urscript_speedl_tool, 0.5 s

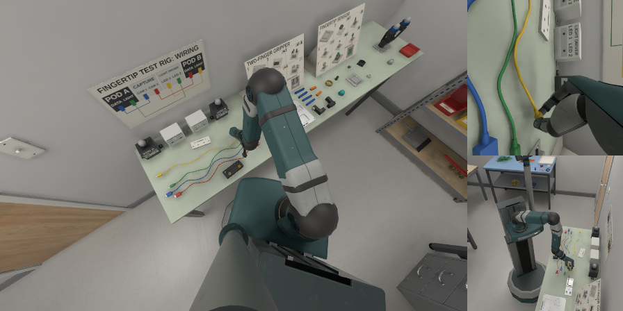R 36 864 484, 31 79 52, -87 2 49, 0, tips 14 36 124, 17 58 126, 6 44 65. Base. Camera 894, 0 93 36, 100 0 0

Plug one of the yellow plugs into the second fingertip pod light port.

speedl(in_tool([-0.081, 0.050, -0.066, 0.10, -0.27, -0.91]), a=5)
rq_move(255)
set_thumb([-0.002, -0.026, 0.014])
set_index([-0.005, 0.025, 0.014])
set_middle([0.000, 0.002, -0.003])
set_base([0.000, 0.000, 0.000])
